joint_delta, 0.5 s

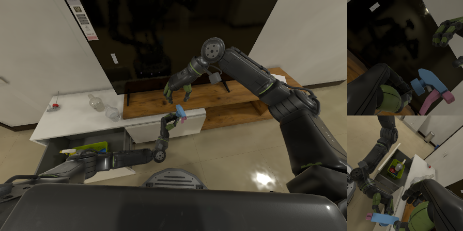R joints 73 26 -63 95 97 -79 -34, 436 -5 762, 0 0 -100, -16 99 0, 46, tips 15 16 125, 21 77 125, 4 77 125, -12 77 122, -27 80 109. L joints 26 26 -86 92 95 66 22, 445 -10 625, 59 -80 12, -77 -60 -23, 0, tips 15 -42 123, 21 -51 126, 4 -47 123, -13 -47 122, -27 -50 109. Torso joints 182. Base. Camera 93 3 1139, 57 2 -82, 4 -100 0

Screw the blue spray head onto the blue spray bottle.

R516460504437543451402500t500500500i500500500m500500500r500500500l500500500 L477504519535535506585500t502484493i500511495m500502499r500500500l500499500 B500500500
